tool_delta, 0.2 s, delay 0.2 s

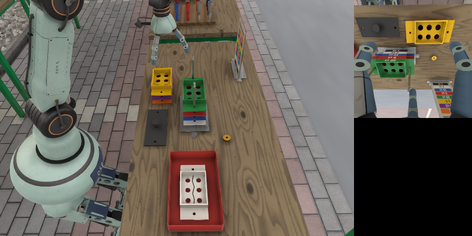R -73 563 885, 1 100 -1, 52 1 86, 142, tips 0 -82 146, 71 41 147, -71 41 147. Base. Camera 823, -4 73 68, 100 5 0

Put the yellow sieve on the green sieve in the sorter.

R567523561499501499500t500500500i500500500m499501501 B500500500
